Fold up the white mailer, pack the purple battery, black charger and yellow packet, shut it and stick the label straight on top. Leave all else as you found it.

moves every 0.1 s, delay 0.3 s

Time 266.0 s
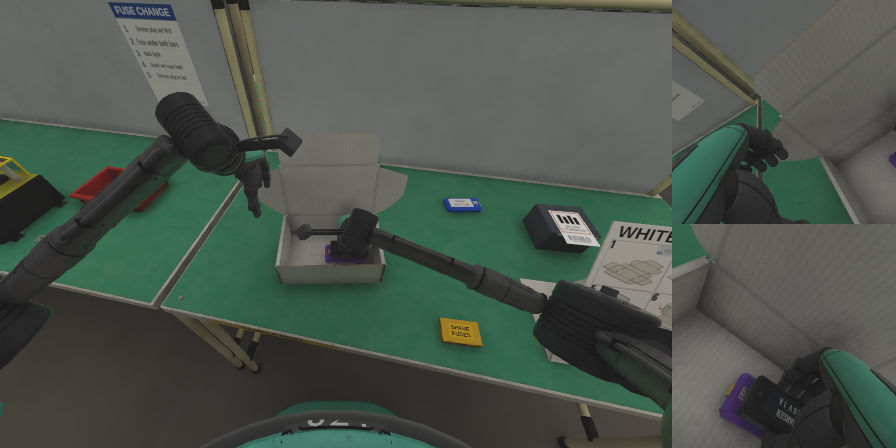C549 R508639346500600500498500600044t515516625i521575625m504575626r487575622l472572609e583586279 L466590342500600500502500400068t515494624i521412625m504412625r488412622l472411609e402576272 E500546

R500500500t500495500i500506500m500507500r500507500l500511500
Rm500505500
hold
hold
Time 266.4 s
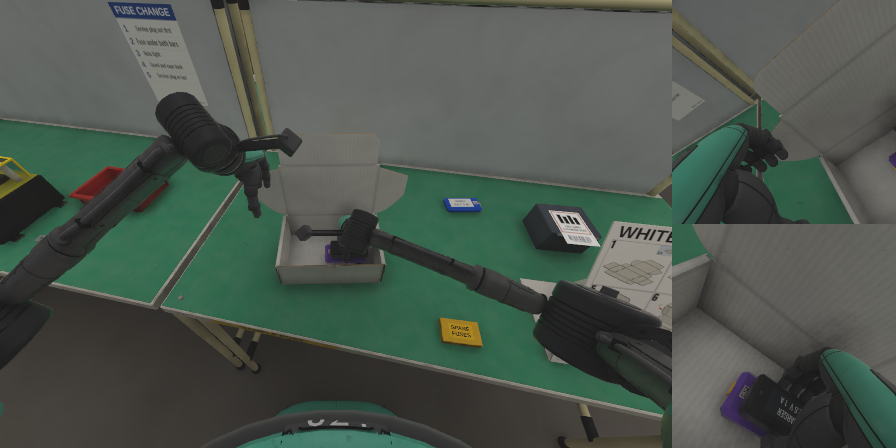C549 R508639346500600500498500600051t515513625i521579625m504579626r487580622l472578609e583586278 L466590342500600500502500400068t515494624i521412625m504412625r488412622l472411609e402576272 E500546

hold
R500477500e504491507 L484500500
R500455499e507485511 L468499500
R503445497500497500500 L460499499
R507449492499494500500t500498500i500502500m500502500r500502500l500502500 L460499499
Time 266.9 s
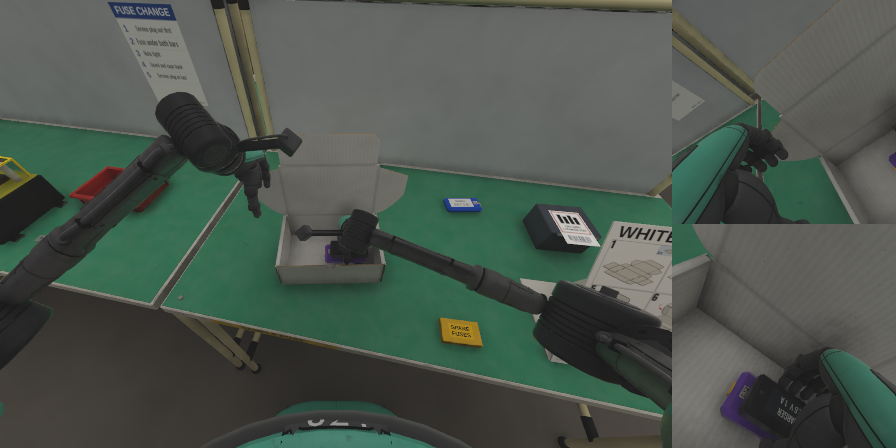C549 R508638346500600500498500600057t515511625i521582625m504583626r487583622l472585609e583586278 L466590342500600500502500400068t515494624i521412625m504412625r488412622l472411609e402576272 E500546

R516457486500489500500t500497500i500503500m500503500r500503500l500503500 L461499499
R524468480500484500500t500499500i500502500m500502500r500502500 L464499500
R528480476499482499500t500496500i500504500m500504500r500504500l501500500 L478499500
R528490475499481499500t500497500l501502500
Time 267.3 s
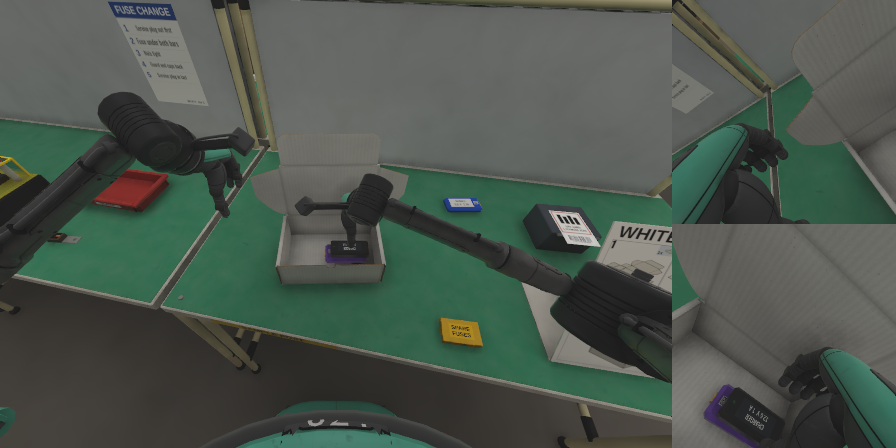C549 R510617344500600500492500600059t515510625i521583625m504584626r487584622l472586609e588580282 L449590342500600500502500400068t515494624i521412625m504412625r488412622l472411609e393572263 E500546

R527496476499481500500t500495500i500505500m500505500r500505500
R527500476499481500500t500497500i500503500m501503500r500503500 L500500500
R527504476500482500500t500495500i500505500m501504500r500504500l500505498
R528506476500482500500i500503500
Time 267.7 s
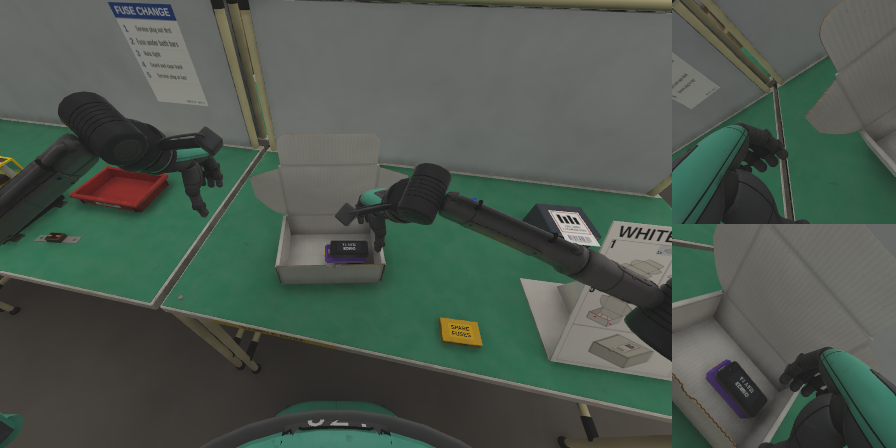C549 R521609334501600500466500594067t515506625i521587625m503588626r487588622l473589609e603574275 L441590342500600500502500400068t515494624i521412625m504412625r488412622l472411609e387568257 E500546

R528508476499481500500t500495500i500505500m500505500r500505500l499506498
R527509476499481500500
R527510476499482500500t501496500i500504500m500505500r500505500l499505498
R527511476499482500500t501497500i500503500
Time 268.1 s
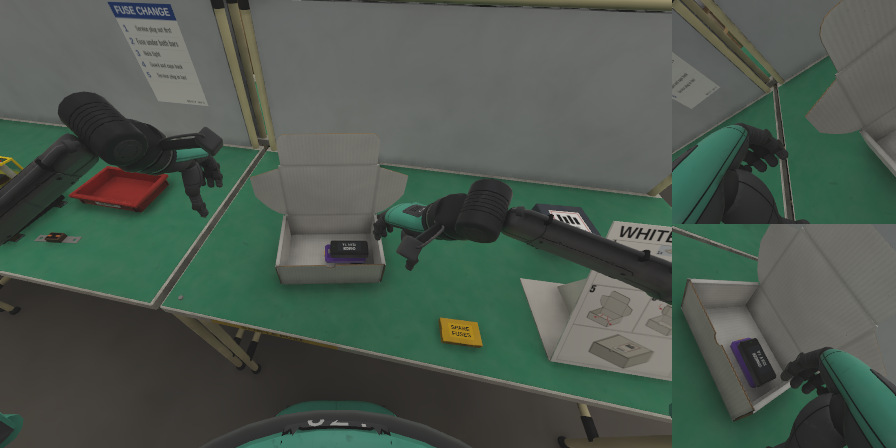C549 R533611324501600501442500582076t515501625i521592625m504592626r487592622l473592608e618566261 L441590342500600500503500400068t515494624i521412625m504412625r488412622l472411609e387568257 E500546

R527511475499481500500t500496500i500504500m500504500r500504500l500503498
R527511476499481500500t500497500m500503500l500503499
R528511476499481500500t500496500i500504500m500504500r500504500l500504498
R527511476500481500500m500504500r500503499
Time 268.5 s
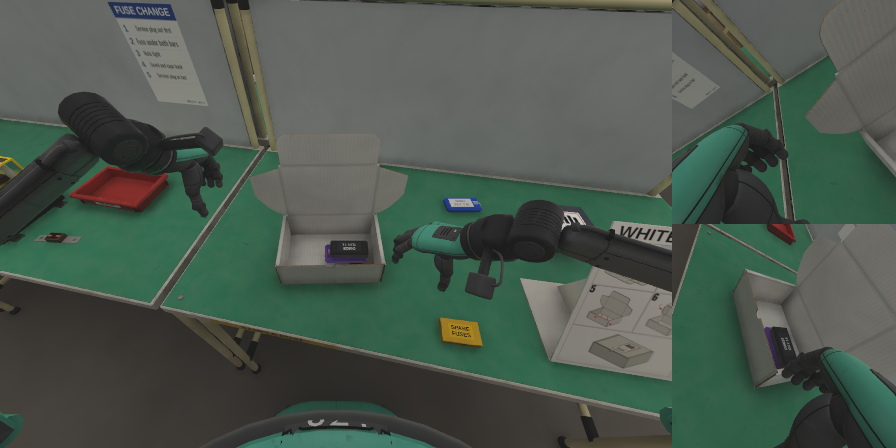C549 R544615314501600500422500563086t515496625i521597625m504597626r487598622l472598606e627554248 L441590342500600500503500400068t515494624i521412625m504412625r488412622l472411609e387568257 E500546

R527510476500482500500t500496499i500504500m500504500r500504499l500503498
R527510476500482500500m500503499r500504500l500502499
R527510476499481500500t500496499i500503499m500504500r500505500l500503498
R524510477499482500500
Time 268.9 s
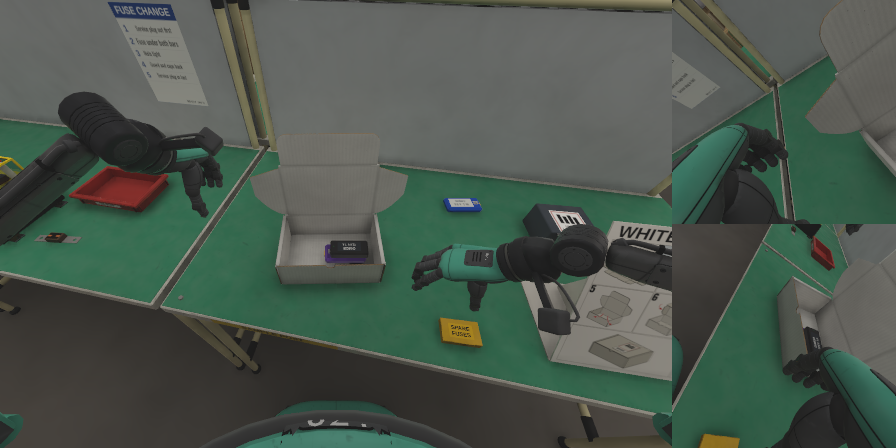C549 R556620304500600500408500540095t515492624i522602625m504602626r487602622l472601604e630543239 L441590342500600500503500400068t515494624i521412625m504412625r488412622l472411609e387568257 E500546

R515506486500488500500
hold
hold
R500500500
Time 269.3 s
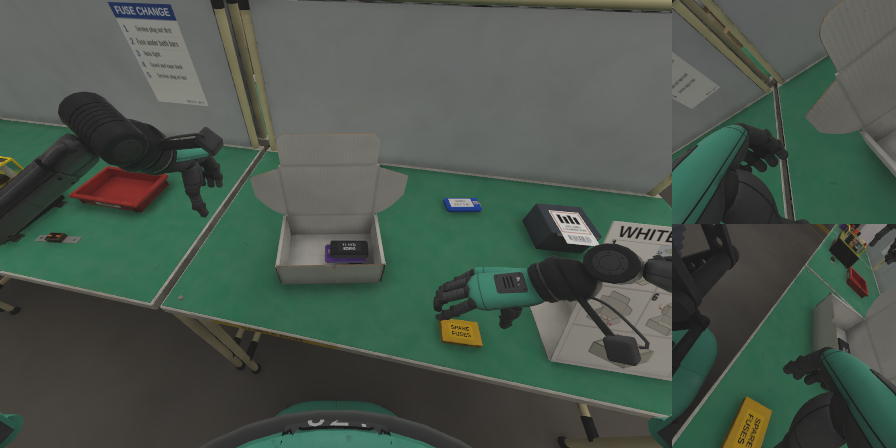C549 R567624294500600500401500516096t515488623i522604625m504606626r487607622l472602604e631535233 L441590342500600500503500400068t515494624i521412625m504412625r488412622l472411609e387568257 E500546

hold
R501503500
R501521500
R502538500499499500500t500503501i499499500m500497500r501497500l500501500
R501542500t500506502i499498501m500499500
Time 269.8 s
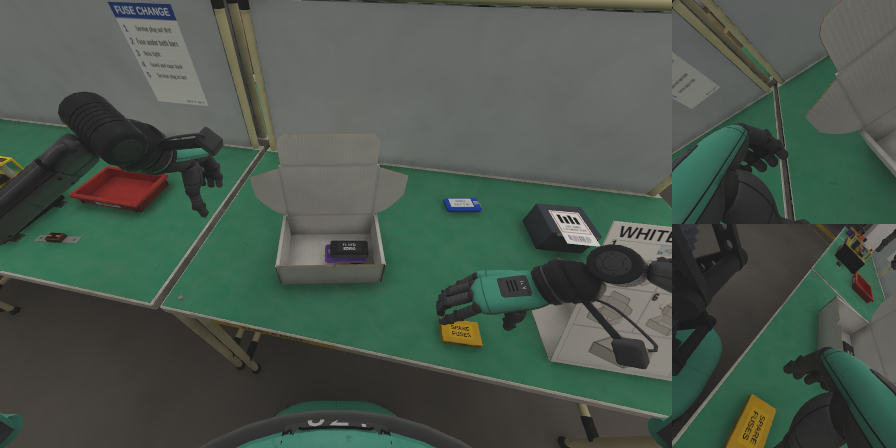C549 R567624294500600501401500514096t515488623i522604625m504606626r487607621l472602604e631535233 L441590342500600500503500400068t515494624i521412625m504412625r488412622l472411609e387568257 E500546

R501536500500499500500t500502501i499500500m500498500
R500527499t500505501i500499500r500499500
R500519499t500499500i500501500m500499500
R500510499t500499500
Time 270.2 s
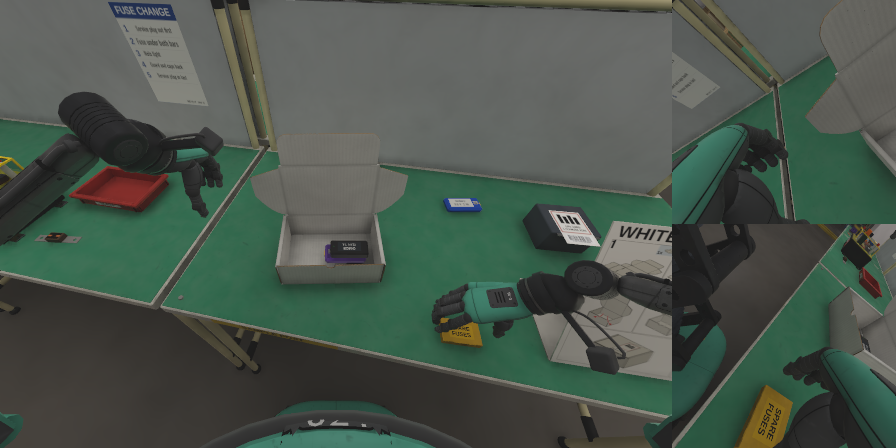C549 R568637294500600499401500513096t515490624i521601626m504605626r488605622l472602604e631542237 L441590342500600500503500400068t515494624i521412625m504412625r488412622l472411609e387568257 E500546

R501504500
hold
hold
R501501500t500506500i500495500m499494500r500495500l500499501
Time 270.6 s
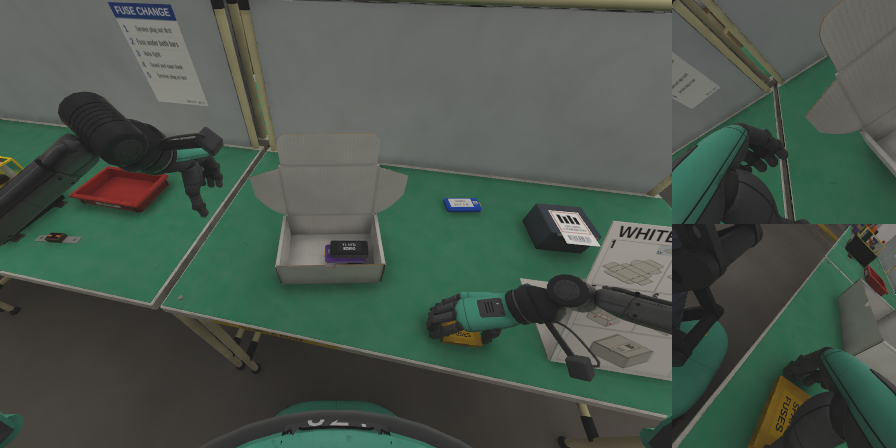C549 R568645294499600500401499512096t515492624i521602625m504604625r488604622l472602603e630548239 L441590342500600500503500400068t515494624i521412625m504412625r488412622l472411609e387569257 E500546

R501499500
R501498500t500506500i500495500r500495500l500498501
Rt500505500i500496500m500493501r500495500l500496502
Rt500506500i500495500m500494501r500495500l500496502
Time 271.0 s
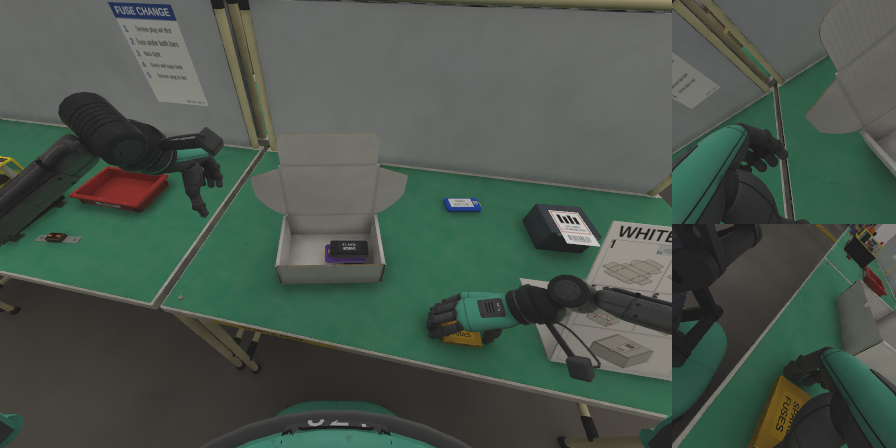C549 R567645294499600500401499512096t515492624i521601625m505603625r488603622l472602603e630547239 L441590342500600500503500400068t515494624i521412625m504412625r488412622l472411609e387569257 E500546

Rt500506500i500495500m500494500r500495500l500495502
Rt500506500i501495500m500495500r500495500l500495502
Rt500501500i501500500m500495500r500495500l500497501
Rt500506500i500498500m501500500r500495500l500496501
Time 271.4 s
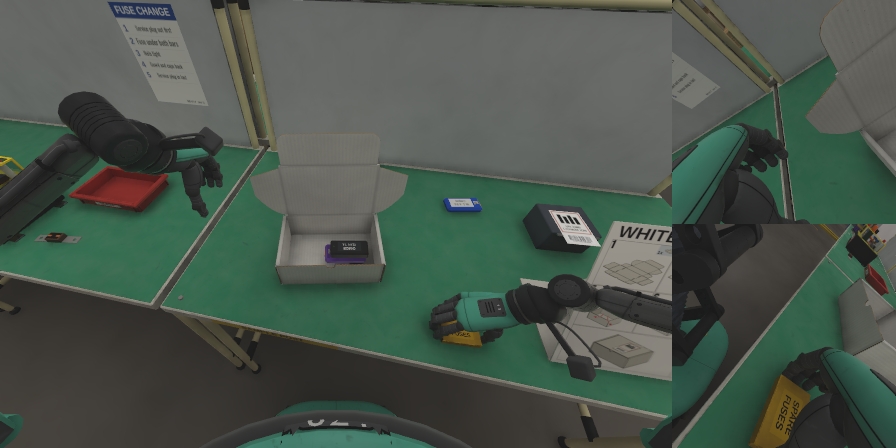C549 R568645294500600500401500512081t515500624i520595625m504596625r488596621l473597606e630547239 L441590342500600500503500400068t515494624i521412625m504412625r488412622l472411609e387568257 E500546

Rt500511501i500496501m500499500r500499500
R500496500t500516501i500494501r500499500
R500477500t499515501m500498500
R497456502500501500500i500493500m500496500l500500501
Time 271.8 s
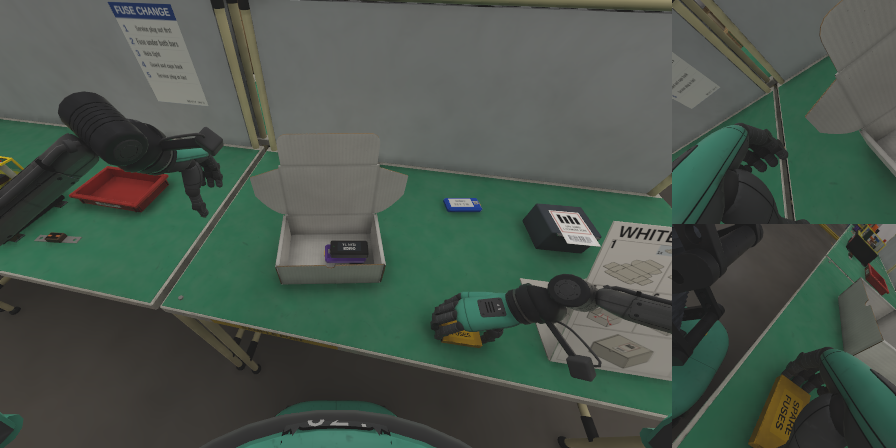C549 R568645294500600500401500512077t516500624i521593625m504592625r488591621l473592608e630547239 L441590342500600500503500400068t515494624i521412625m504412625r488412622l472411609e387568257 E500546

R489450507500503500500i500492500
R479455514500505500500
R468466522500507500500
R461476528500509500500
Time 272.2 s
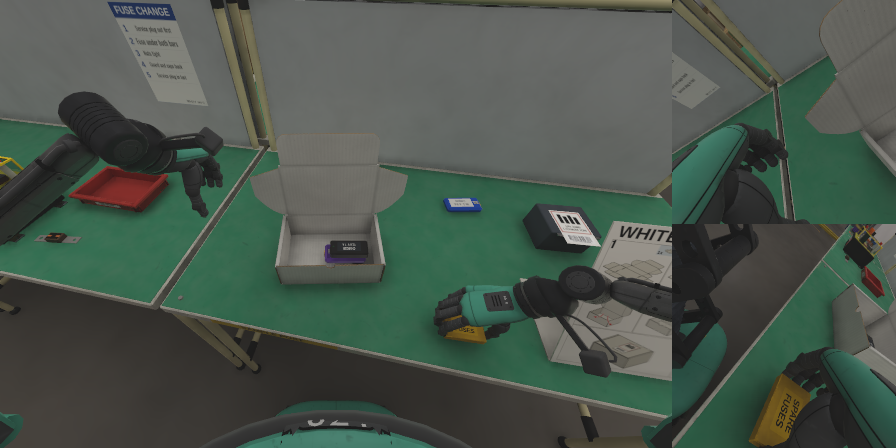C549 R567635294500600500401500513075t516503625i521593626m504593625r488593621l473590609e631541236 L441590342500600500503500400068t515494624i521412625m504412625r488412622l472411609e387568257 E500546

R457483532500511500500e493531529
R455486533500512501500
R455488532500512501500
R455489531500513500500
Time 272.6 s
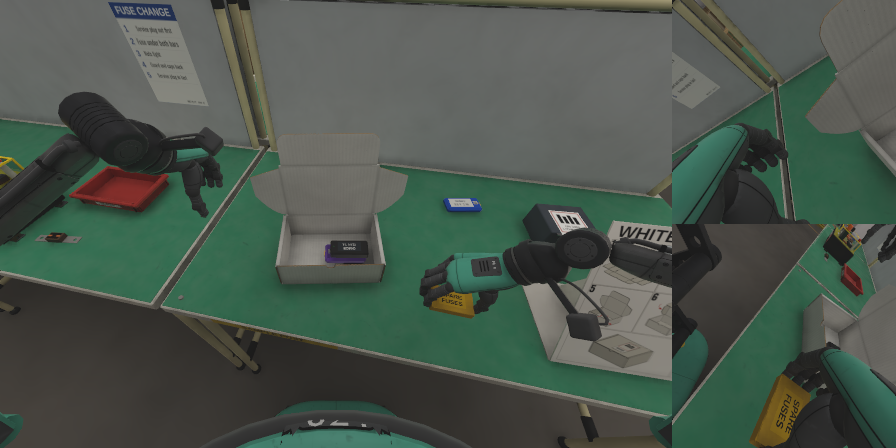C549 R555620302501600500403501522075t515503625i521593625m504593625r488593621l473590609e630544240 L441590342500600500503500400068t515494624i521412625m504412625r488412622l472411609e387569257 E500546

R454491530501515500500
R455494528501517500500
R458497523501519501500
R462499520501520501500
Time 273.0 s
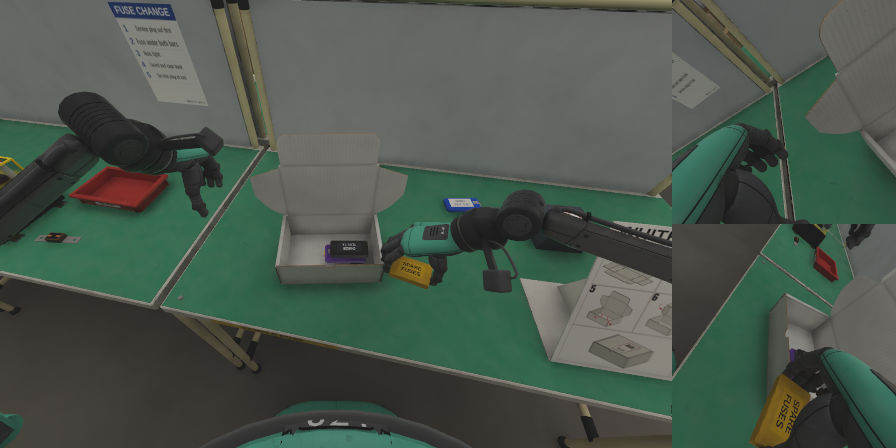C549 R536615316501600499408501539075t515503625i521593625m504593625r488593621l473590609e623558256 L441590342500600500503500400068t515494624i521412625m504412625r488412622l472411609e387568257 E500546

R466501517501520500500
R469503515500519500500
R471505513500519500500
R471505512500520500500
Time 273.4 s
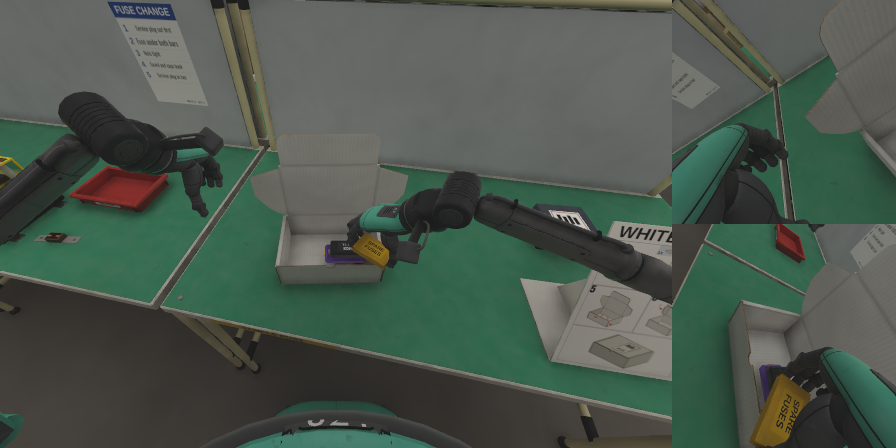C549 R518613326500600500421500562075t515503625i521593625m504593625r488593621l473590609e611569269 L441590342500600500503500400068t515494624i521412625m504412625r488412622l472411609e387568257 E500546

R471504512501520500500
R472504512501519500500
R472505511500519500500e463508515
R472505511500519500500
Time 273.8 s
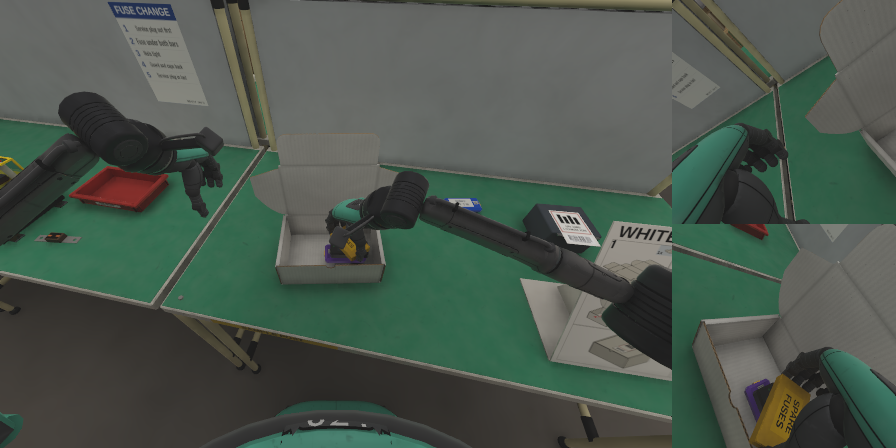C549 R505614332500600500442500581075t515503625i521593625m504593625r488593621l473590609e597577278 L441590342500600500503500400068t515494624i521412625m504412625r488412622l472411609e387568257 E500546

R472504512501519500500
R472503513501519500500
R471503512500519500500
R473503511500518500500
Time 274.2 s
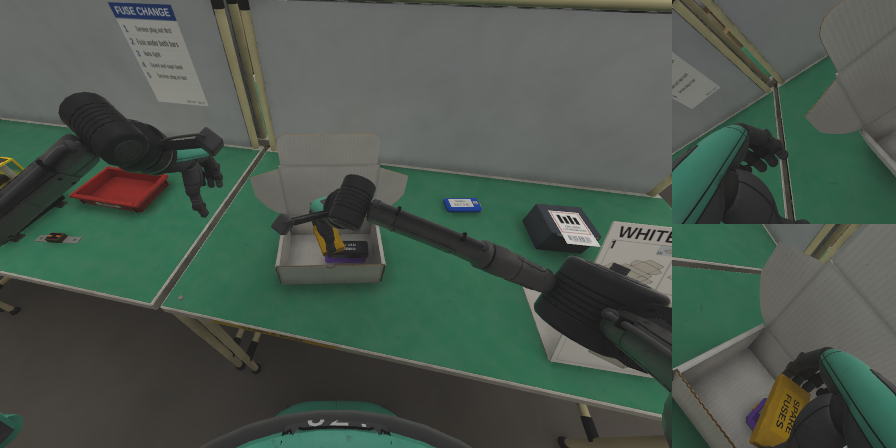C549 R493616338500600500467500594075t515503625i521593625m504593625r488593621l473590609e581581284 L441590342500600500503500400068t515494624i521412625m504412625r488412622l472411609e387569257 E500546

R483502506501511500500
hold
R501500500
R501500500500500500500
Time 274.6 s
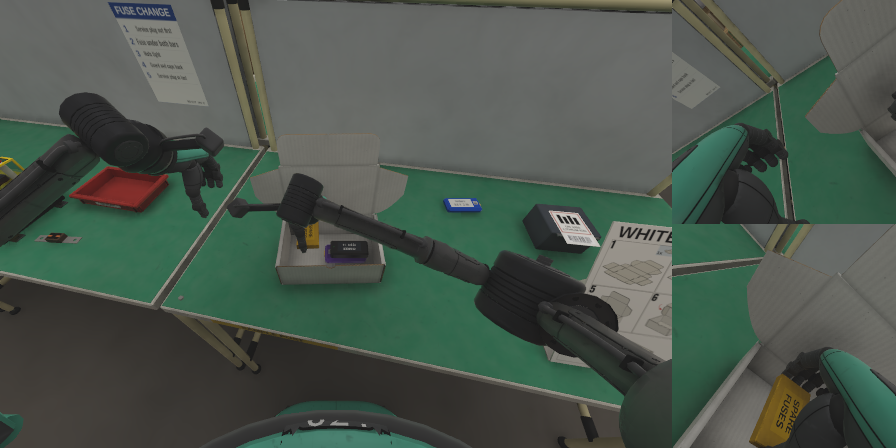C549 R481618343500600499495501600075t515503625i521593625m504593625r488593621l473590609e562582288 L441590342500600500503500400068t515494624i521412625m504412625r488412622l472411609e387569257 E500546

hold
hold
R499517503
R499533506
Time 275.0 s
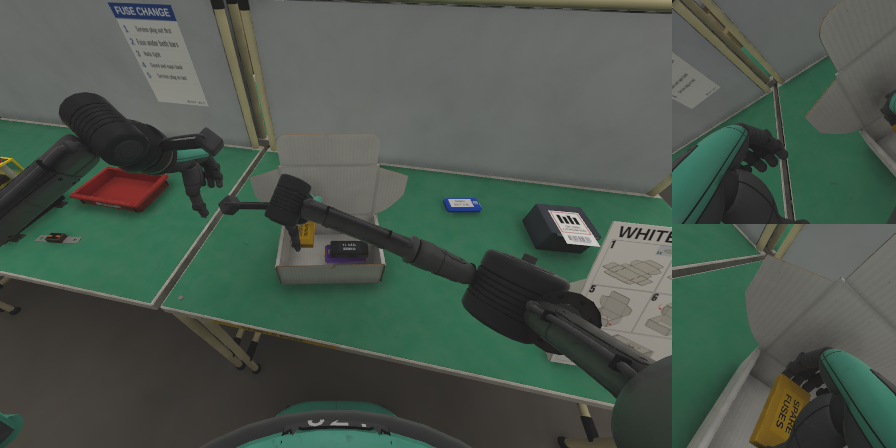C549 R480618344500600500498500600075t515503625i521593625m504593625r488593621l473590609e560582288 L441590342500600500503500400068t515494624i521412625m504412625r488412622l472411609e387569257 E500546

R500541505e497508494
R501539502e498507494
R501534500
R500526499
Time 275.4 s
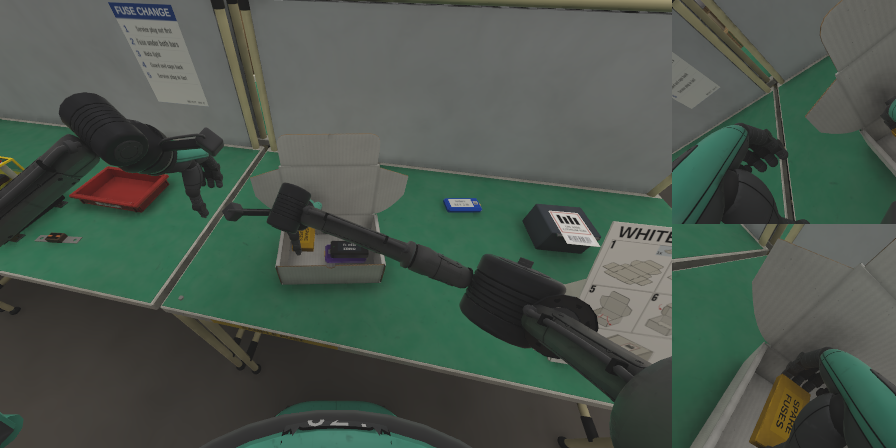C549 R479625345500600500498500600075t515503625i521593625m504593625r488593621l473590609e559584287 L441590342500600500503500400068t515494624i521412625m504412625r488412622l472411609e387569257 E500546

R500520499
R500516500t500509500i500495501m500497500
R500509500t500503500i500498500m500499500r500499500
Rt500499500i500501500m500501500r500501500
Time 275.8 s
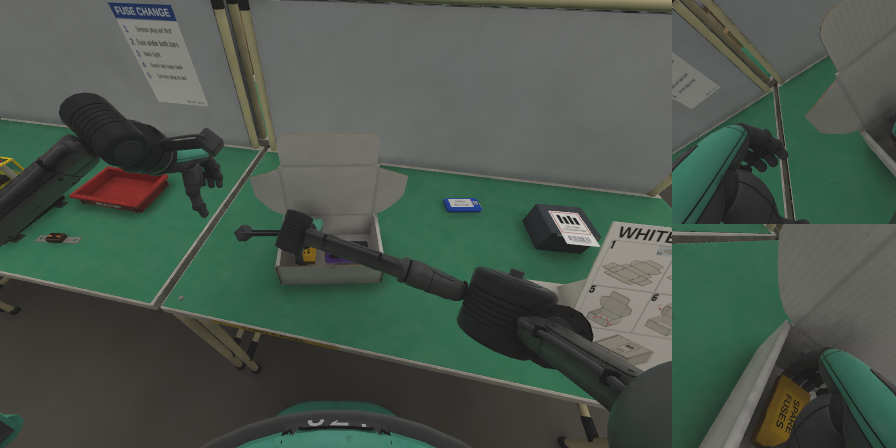C549 R479640345500600500498500600075t515503625i521593625m504593625r488593621l473590609e558587284 L441590342500600500503500400068t515494624i521412625m504412625r488412622l472411609e387569257 E500546

Rt500499500i500501500m500502500r500502500l500502500
Rt500499500i500502500m500502500r500502500l500502499
Rt500498500i500502500m500503500r500503500l500503499
Rt500494500i500506500m500505500r500506500l500507497
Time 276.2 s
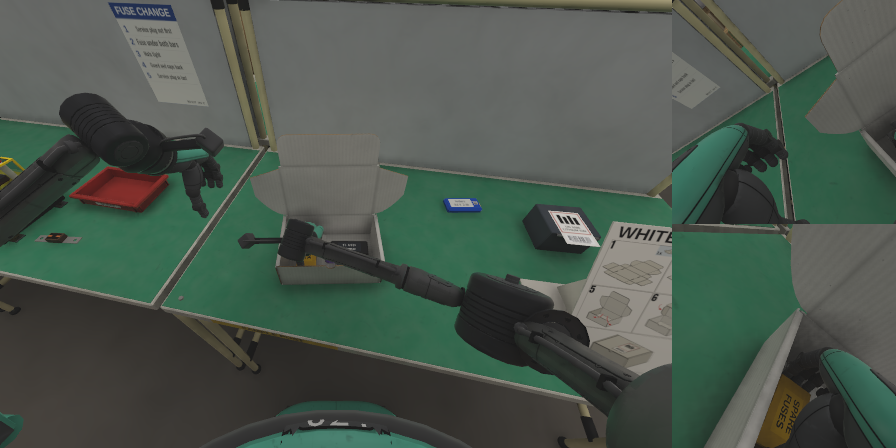C549 R479644345500600500498500600078t515501624i521594625m504594625r488593621l473590609e557588283 L441590342500600500503500400068t515494624i521412625m504412625r488412622l472411609e387569257 E500546

Rt500494500i500505500m500506500l499510496
Rm500504500
Rt500498500m500501500
Rl500502499
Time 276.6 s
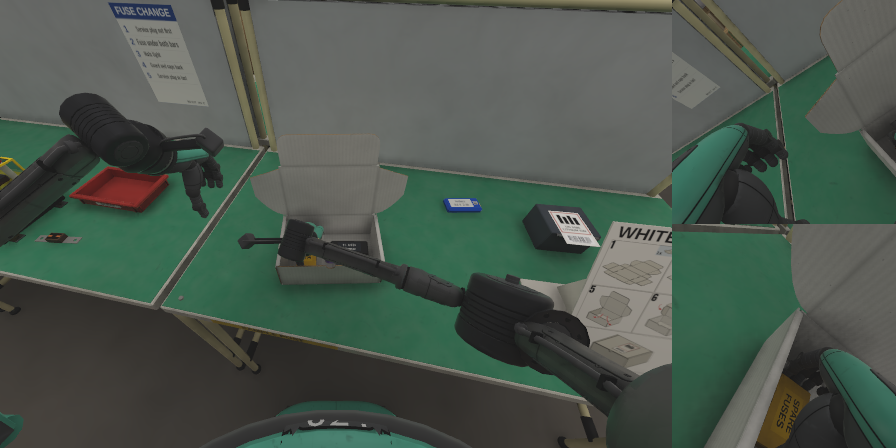C549 R479644345500600500498500600087t515497624i521599625m504598625r488598621l473593608e557588283 L441590342500600500503500400068t515494624i521412625m504412625r488412622l472411609e387569257 E500546

hold
hold
R500476500
R500453500e506489511
R500443497e507486513
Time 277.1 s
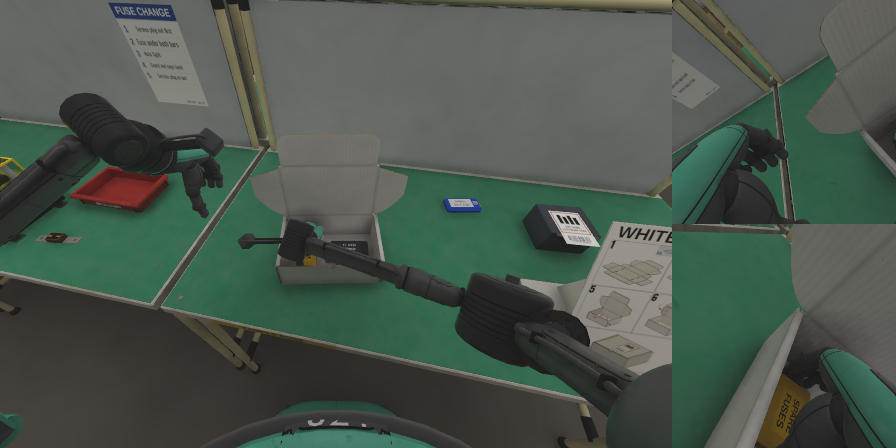C549 R479644345500600500498500600092t515494624i521600625m504600625r488600621l472599605e557588283 L441590342500600500503500400068t515494624i521412625m504412625r488412622l472411609e387569257 E500546

R500445491500499500500e506487511 L501499500500500499500
R499450480 L503498500500497494500
R500456469501498501500t500502500i500497500m500497500r500498500l500499501 L506497500501493488500t500503500i500497500m500497500r500497500l500496499
R500464458502496502500t500508501i500495501m500498500 L508497500502491484500
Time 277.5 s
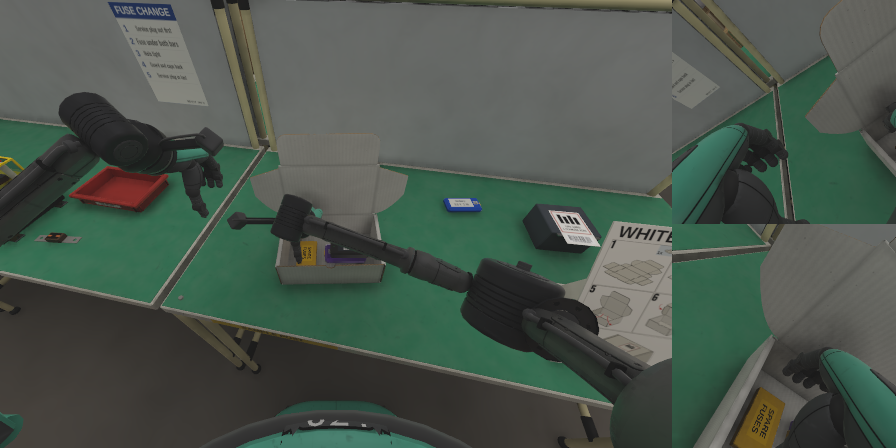C549 R479626344500600501498499600092t515494624i521600625m504600625r488600621l472599605e559584286 L441590342500600500503500400068t515494624i521412625m504412625r488412622l472411609e387568257 E500546

R500467454503495503500t500502500i500497500r500497500 L508496501502491484500
R500464458504494503500t500505501i500497501m500498500r500497500l500498501e509499500 L508496501502491484500
R500457467505492504500t500516501i500491501m500494500r500494500l500496502e508494504 L508496501503490484500t500503500i500497500m500497500r500497500l500497499
R500452477505491506500t500503500i500496500m500495500l500499501e506491506 L508497501504490485500t500503500
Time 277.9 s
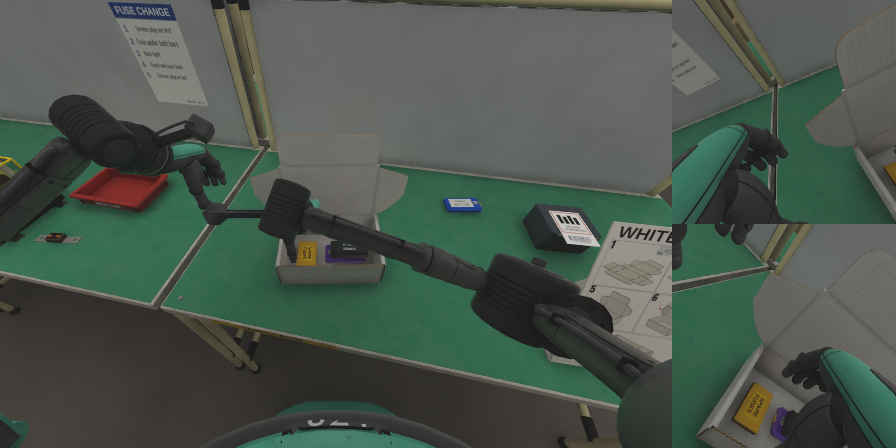C549 R479609330497600503494497600085t515498625i521597626m504598625r488599621l472598606e563583287 L444589342517598503513501401072t515497624i521409626m504409625r488409622l472408608e387570255 E500546

R500450484505490506500m500495500r500494500l500497501e504490507 L508497500504491485500r500497500
R500450492505490506500t500496499i500500499m500496500l500496502e503488508 L509498500505491485500
R500451501505490506500i500497499m500495500r500496500l500495502e503486509 L510498500505491485500t500503500i500497500m500497500r500497500l500498499
R500455516504491506500m500496500e504485509 L510498500506491486500t500504500m500496500r500497500l500497499
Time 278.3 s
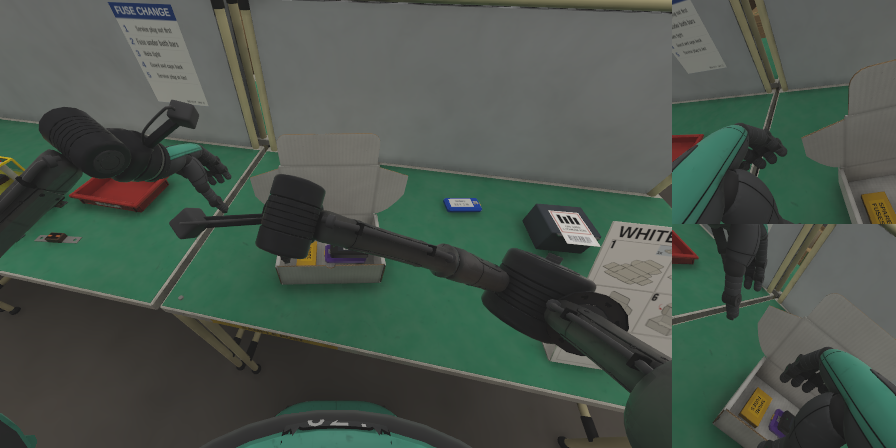C549 R479590318489599510483488598071t515506626i521590626m504593625r488593621l472595607e567582288 L448587343538592511527500404078t515500624i521407626m504407625r488406622l472405607e387573251 E500546

R500462531503492506500t500502499 L511499500506491486500t500503500i500497500
R500473544502495504500t500502499i500499500 L512500501507491486500
R500484552502497503500t500504500i500497501m500498500 L513500501507491485500t500503500i500497500m500497500r500497500l500497499
R500490555501498502500t500501500i500499500m500499500 L515501500507491486500i500497500r500496500
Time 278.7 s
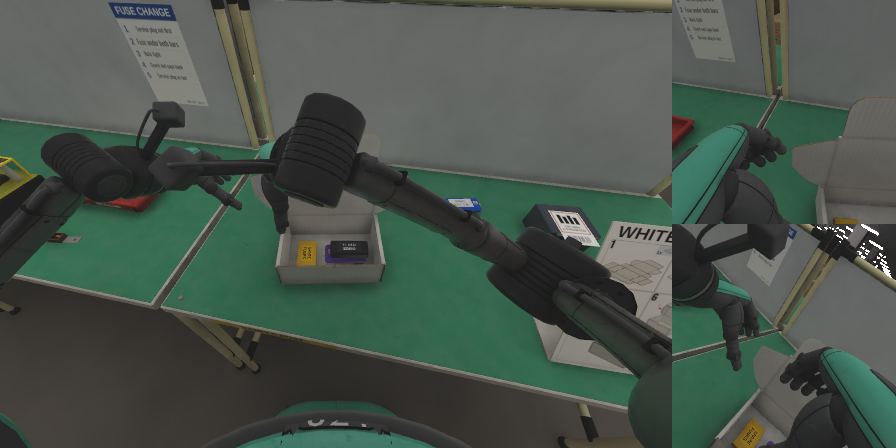C549 R479570321479597515471479593069t515504625i521588625m504588625r488589621l473590609e568576292 L453585343555580524540501408085t515503624i521404626m504404625r487403622l472404606e388578245 E500546

R501492556501498502500 L516502499508491486500r500497500l500498499
R501493556i500501500 L519503499509491487500
R500494556502499501500t500501500i500499500r500498500l500499500 L523504499509491487500t500503500i500498500m500497500r500497500l500497498
R500495556502499501500t500506500i500496500m500499500e489482509 L527507500510490487500i500497500m500496500l500497498
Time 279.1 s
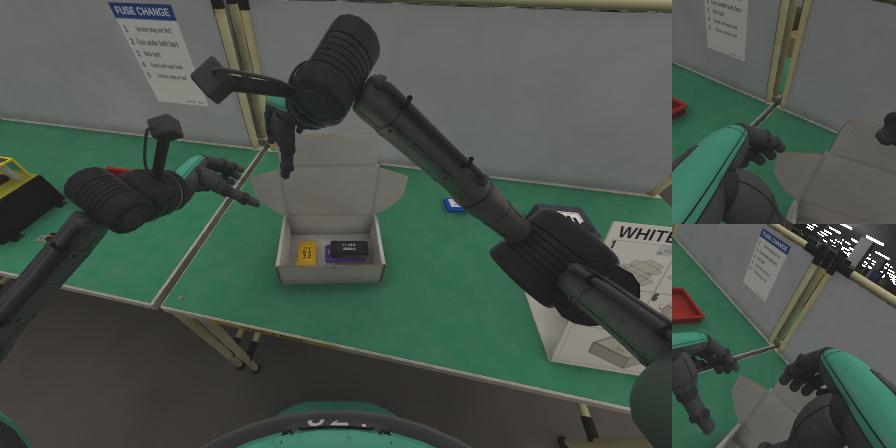C549 R478563343475596515467477592065t515507624i521586625m504587625r488588621l473589609e568571294 L459585344566564540552500414091t515506624i521400625m504401625r487400622l472401605e394587239 E500546

R500497556501499501500t500502500i500499500e487480509 L531510500510490487500
R501504555501500501500 L538513500510491488500
R500514550501500501500 L543515500510491489500t500503499i500497499m500497500r500497500l499495497e566524477
R500530535501500501500 L548518500511490489500i500496499r500496500e567516477
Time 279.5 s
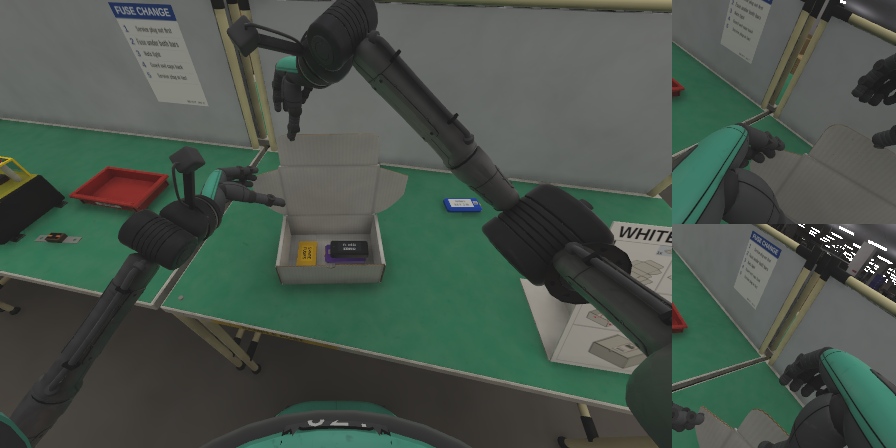C549 R478561367473595515465476590061t515509624i521584625m504587625r488587621l473588609e564564298 L469586345569544557564500423096t515509624i521397625m504397625r487397622l473401605e408599233 E500546

R500541518 L547517499511491490500r500497500l499495497e558508481
R501532506 L532510498507495494500e535503489
R500513501 L512503499503498498500e512501496
Le501500500
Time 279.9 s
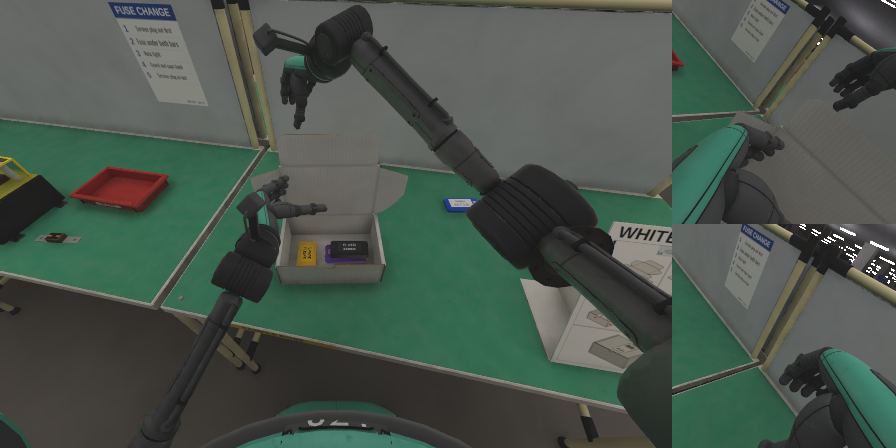C549 R478569385472595515465475590062t515509624i521586625m504586625r488587621l473588609e557559300 L488592346566523572574499432096t515511623i521396625m504394625r487393622l473400604e435609224 E500546

hold
hold
R501500500
hold
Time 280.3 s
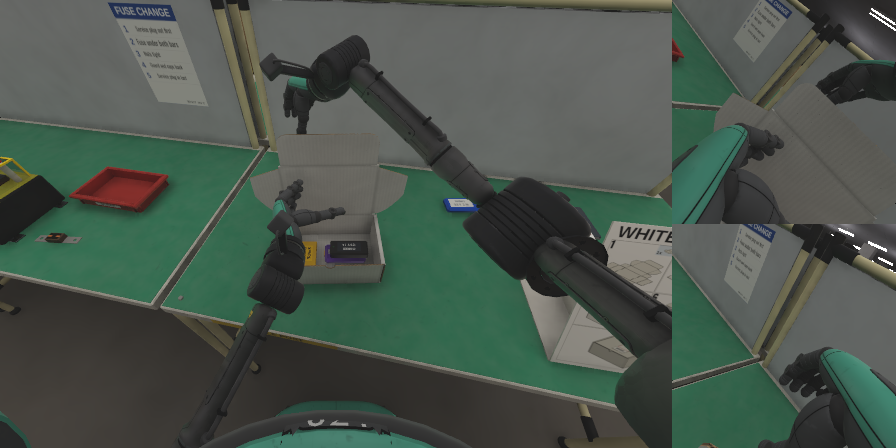C549 R478574386472595516465474590062t515509624i521586625m504586625r488587621l473588609e557562299 L493594345564517575576500435096t515512623i521395624m504394625r487393622l473399604e444610221 E500546

hold
hold
hold
hold
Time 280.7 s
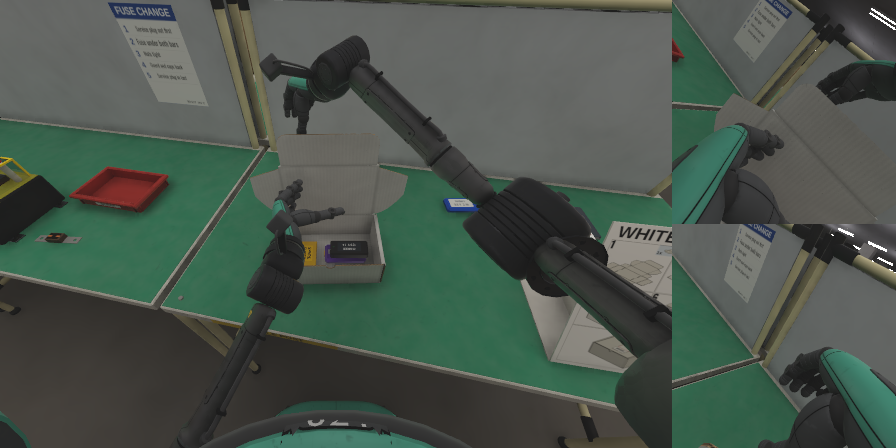C549 R478574386472595516465474590062t515509624i521586625m504586625r488587621l473588609e557562299 L493594346564517575576500435096t515512623i521395624m504394625r487393622l473399604e444610221 E500546

R501499500
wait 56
R500495493 L497500513e488501518
R501491485 L494501525e479500533
R501490479 L494501522e480499529
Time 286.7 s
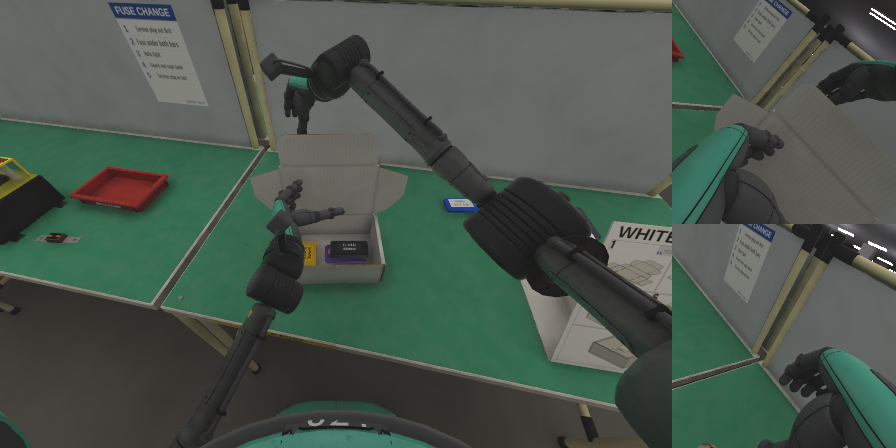C549 R478574386472595516465474590062t515509624i521586625m504586625r488587621l473588609e557562299 L493594346564517575576500435096t515512623i521395624m504394625r487393622l473399604e444610221 E500546

R500493476 L497501510e488498514
R500497470 L498500501e493499504
R500501465t500498500 L497499498
R500510465 L495500498i499497499
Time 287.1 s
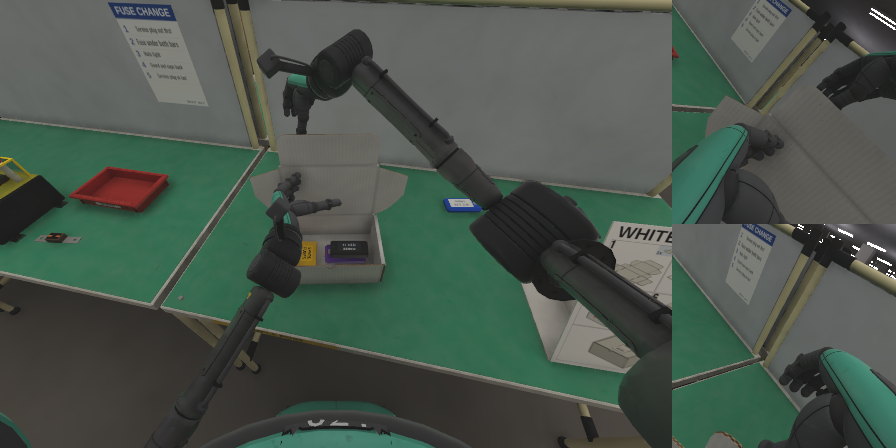C549 R478571380472595516465474590062t515509624i521586625m504586625r488587621l473588609e560564298 L491594352565517574575500434096t515512623i521395624m504394625r487393622l473399604e438610230 E500546

R500518469t501495500 L491501499
R500525476t501493500 L484504500i500493498m501499500e492499492
R499528482t501491500 L478508501i500491497
R498529488t501490500 L480508501i500490496m501498499
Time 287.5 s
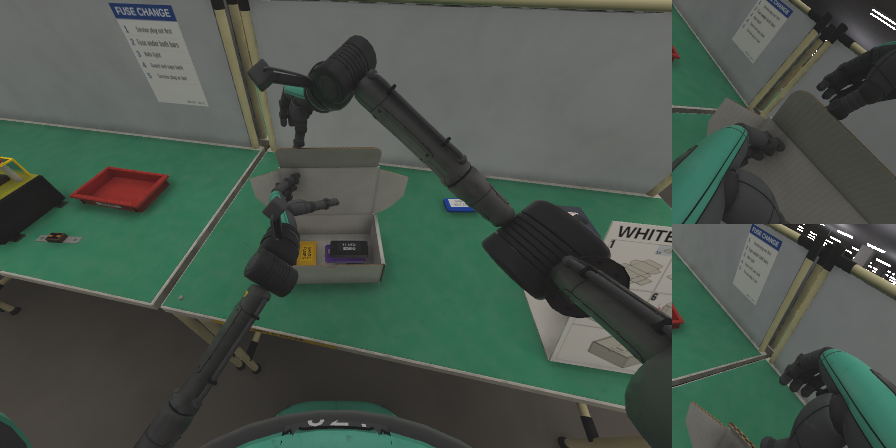C549 R478572367472594517465474590058t514513624i521586625m504586625r488587621l473588609e566570296 L490594352564517575576500435096t515512623i521399626m504395626r487393622l473399604e435610231 E500546

R499527494t501489500 L485506502i500490496
R500523499t501489500 L492503502i500490496m500499500
R500519502t501491500
R500512502 Li501491496
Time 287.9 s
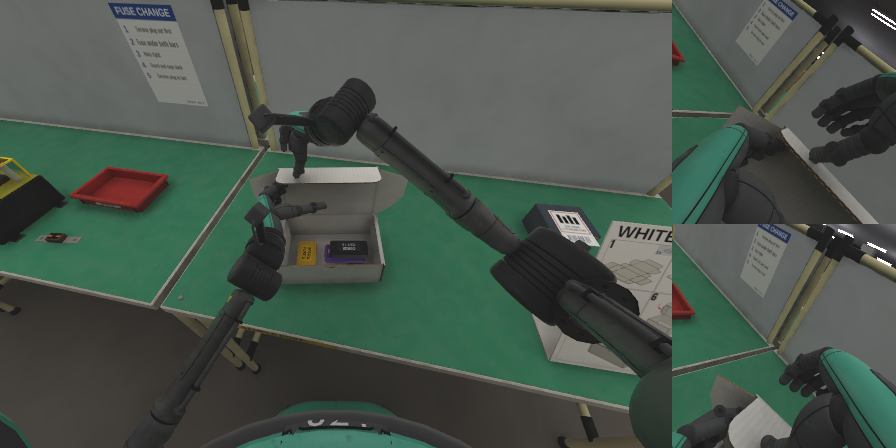C549 R479581359471594516465474590058t515513624i521586625m504586625r488587621l473588609e569577291 L483596352564517574576500435096t515512623i521398625m504394625r487393622l473399604e432609228 E500546

R503503503 L496500500m499501500
R514485509t499499500 L479501498497500503500
R526467514t498500500e515484507 L460503496494500506500e457486499
R532458509500501501500t497503500e520481507 L451503498493500507500i500500501e448480501
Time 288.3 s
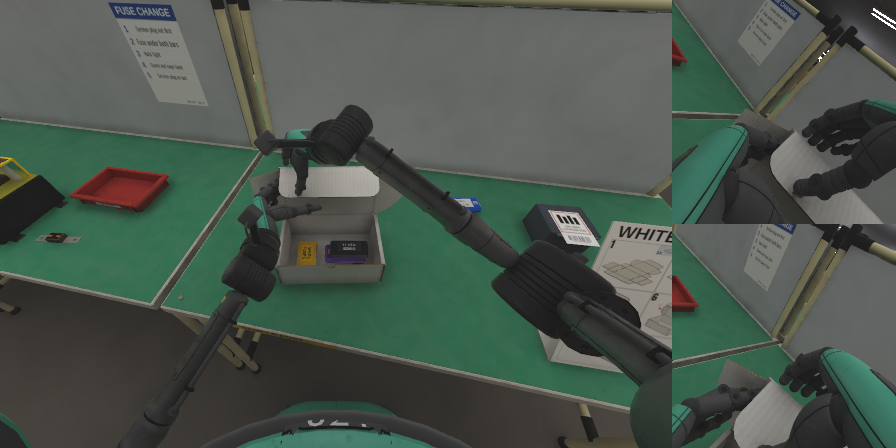C549 R478588358472595515465475590068t516503624i521586625m504586625r488587621l473588609e570580289 L481597352565517574576500434096t515512623i521394624m505393625r487393622l473399604e431609227 E500546

R532457497499502502500t497504500 L453503504493500506500i500502501
R527462479498504504500t499504500 L465503520494500504500i500503501
R522468464497506505500t500501500i500503500m500502500r500502500l500502500 L479502532496500503500
R520475456496507507500t501500500 L491500525
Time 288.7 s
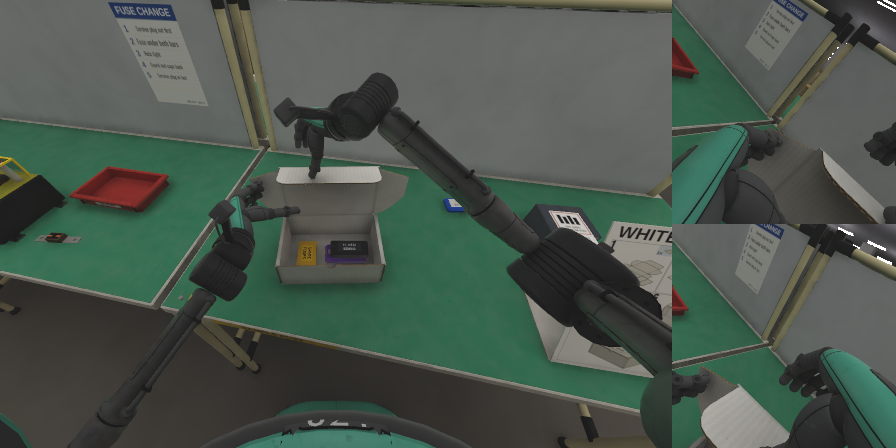C549 R488577361471595516466475590068t516503624i521586625m504586625r488587621l473588609e576574291 L467599351563527573576500435096t515512623i521391623m504394625r487393622l473399604e416603226 E500546

R521480455495508508500t501498500i500504500m500503500r500503500l500502500
R529489466495510510500m500503500r500503500l500502499
R538497482494513512500t500498500i500502500m500503500l500502499
R544506500494514513500t500497500i500503500m500504500r500504500l500504499
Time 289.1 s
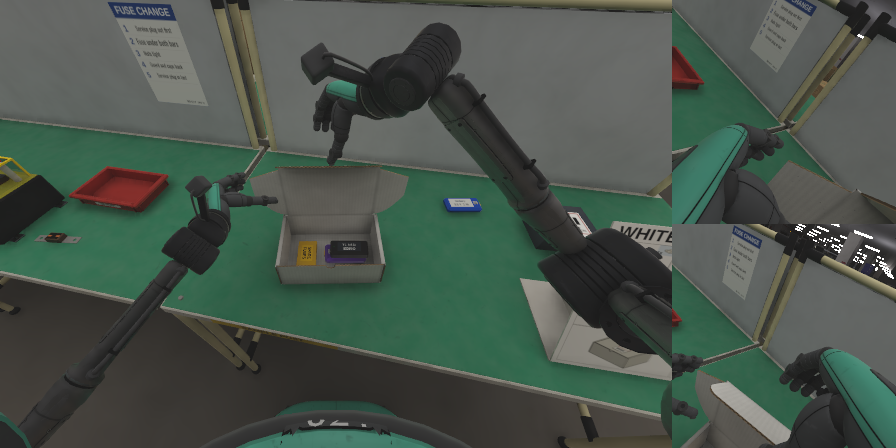C549 R498563349466593515475476594067t515505624i521588625m504587625r488588621l472590609e584574288 L457600360562534571575500434096t515512623i521394624m504394625r487393622l473399604e408599235 E500546

R546512512495513513500m500502500r500502500
R546516518497513514500t500496500i500504500m500504500r500504500l499506498
R546516518498514514500i500502500m500502500r500502500e523509463
R546515517498514513500t500496500i500504500m500504500r500504500l500504498
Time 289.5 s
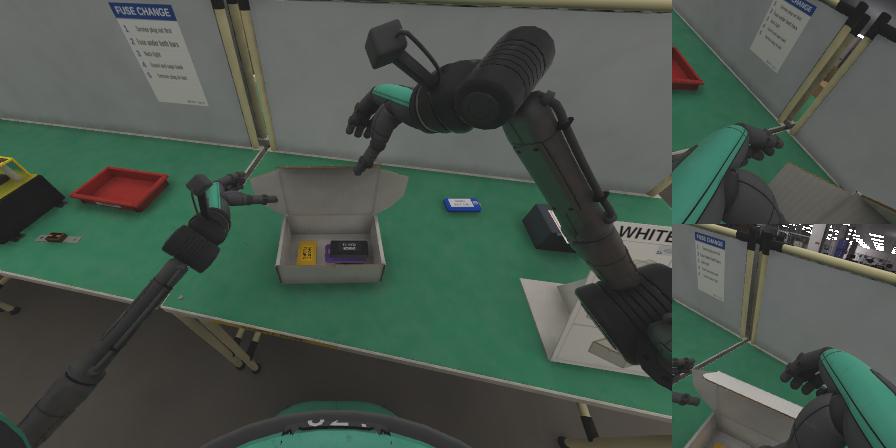C549 R512561340453587515495480598072t515503624i521591625m504591625r488591621l473590609e595579278 L457600360562534571575500434096t515512623i521394624m504394625r487393622l473399604e408599235 E500546

R545515516499514513500i500502500l500502499
R544516516500514514500t500496500i500504500m500504500r500505500l500503498
R544516516501515513500r500503500
R544515516502515513500t500496500i500504500m500504500r500504500l499505498
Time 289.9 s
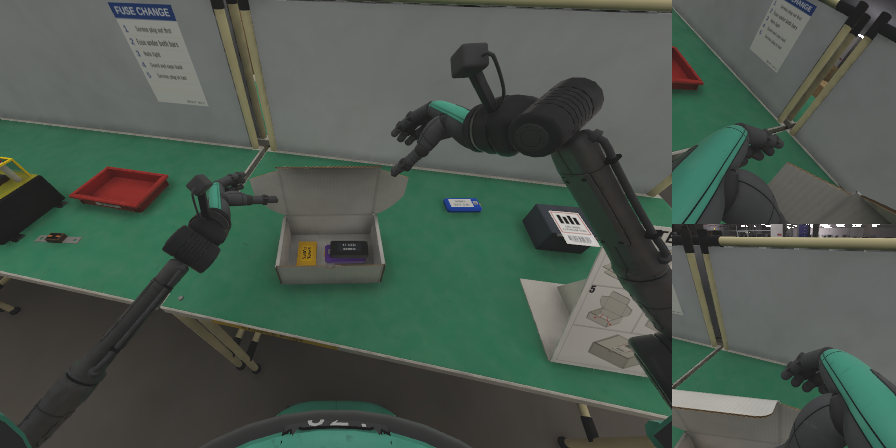C549 R531567348440577522518486597080t515499624i521594625m504594625r488595621l472596607e605583263 L457600360562534571575500434096t515512623i521394624m504394625r487393622l473399604e408599235 E500546

R542515516503515513500
R536518515503514513500t500496500i500504500m500504500r500504500l499506497
R528522513504514512500t500498500
R510530509504514512500t500497499i500503499m500504500r500504500l500504498
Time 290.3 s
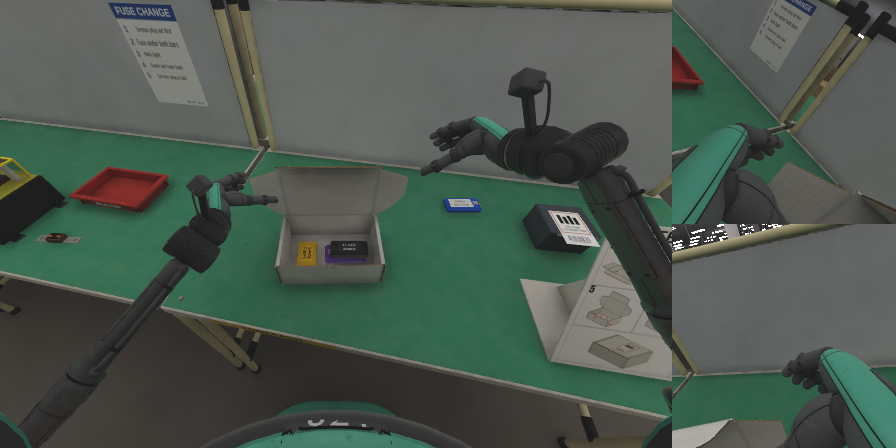C549 R550573356432564536540491591089t515495624i521599625m504598625r488599621l473596606e607588250 L457601360562534571575500434096t515512623i521394624m504394625r487393622l473399604e409599235 E500546

R491537506505514511500
R472541502504512509500 L499500500
R460540498504510507500t500499500i500502500m500502500r500501500
R453533496503508506500t500498500i500502500m500502500r500502500l500501499e437523483
